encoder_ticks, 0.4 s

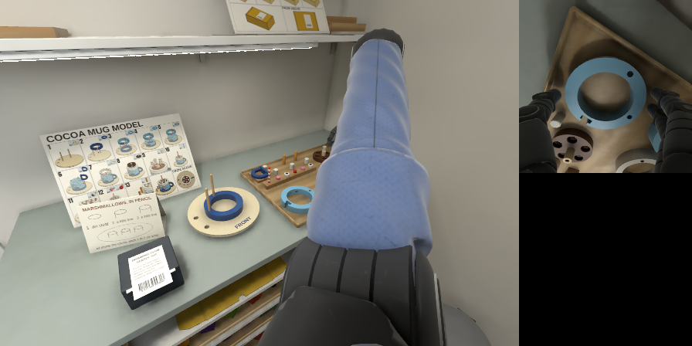R joints -22 116 -72 47 22 70 -62, 246 -1219 37, 1 9 -100, -100 0 -1, 147, tips 0 -85 177, 15 84 178, -15 84 178. Torso joints 589. Base. Head -60 32. Camera 98 -89 526, 43 -73 -53, -86 -51 0
1792,3363,1228,2586,2295,2841,1340,147,0,-85,177,15,84,178,-15,84,178,589,0,0,2048,1370,2408

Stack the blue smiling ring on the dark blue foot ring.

1789,3360,1230,2586,2295,2837,1340,137,0,-77,177,15,76,178,-15,76,178,589,0,0,2048,1370,2408
